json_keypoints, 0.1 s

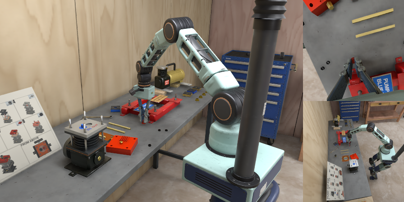R 589 -175 41, 1 -1 -100, 98 21 1, 10. Base. Camera -294 757 605, 62 -70 -34, -74 -67 2
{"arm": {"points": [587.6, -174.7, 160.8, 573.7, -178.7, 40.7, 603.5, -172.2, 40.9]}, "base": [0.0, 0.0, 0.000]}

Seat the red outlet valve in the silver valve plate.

{"arm": {"points": [580.9, -147.1, 187.2, 571.5, -150.2, 67.1, 592.1, -145.7, 67.3]}, "base": [-0.2, -0.1, 0.000]}
